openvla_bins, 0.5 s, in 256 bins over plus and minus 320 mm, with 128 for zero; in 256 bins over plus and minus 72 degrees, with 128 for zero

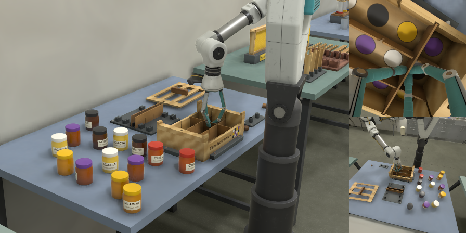R 136 30 1956, -2 92 40, 59 -31 75, 0, tips 0 -7 198, 4 3 199, -3 3 199. Base. Camera 800, 3 -93 -37

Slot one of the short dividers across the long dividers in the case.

128 127 128 128 128 128 3 128 119 131 139 134 133 117 135 134 128 128 128
